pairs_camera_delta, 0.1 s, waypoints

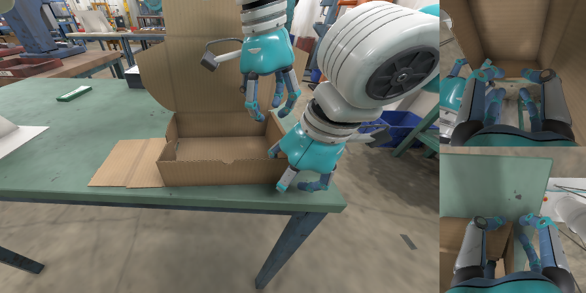R 134 57 308, 0 64 77, -70 55 -46, 34, tips 0 -24 123, 23 0 123, 0 24 123, -24 0 123. L 93 -73 312, 24 74 63, -70 -32 64, 40, tips 0 27 123, 26 0 123, 0 -27 123, -26 0 123. Base. Head 0 40. Camera 268, 0 -77 -64

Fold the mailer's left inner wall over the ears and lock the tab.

R: position x=+0 y=-12 z=-7 grip=-7 thumb thumb_x=+0 thumb_y=+6 thumb_z=-1 index index_x=-6 index_y=+0 index_z=-2 middle middle_x=+0 middle_y=-7 middle_z=-2 ring ring_x=+6 ring_y=+0 ring_z=-1 | L: position x=-62 y=-3 z=-18 rotation rx=-0.1 ry=+0.0 rz=+0.1 grip=+41 thumb thumb_x=+0 thumb_y=+25 thumb_z=+0 index index_x=+25 index_y=+0 index_z=+0 middle middle_x=+0 middle_y=-25 middle_z=+0 ring ring_x=-25 ring_y=+0 ring_z=+0 | base forward=+0 left=+0 turn_left=+0.0 | head pan=-0.4 tilt=+0.0
